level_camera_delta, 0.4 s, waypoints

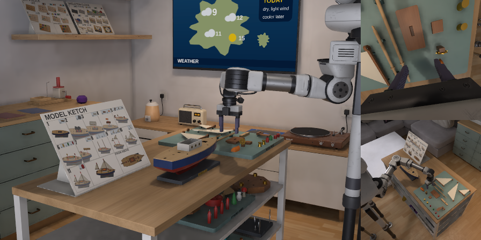R 227 428 1943, 1 100 0, 85 -1 -53, 67. Base. Camera 521, 0 19 98, 100 0 0

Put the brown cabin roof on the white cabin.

R539530569501500500500 B500500500
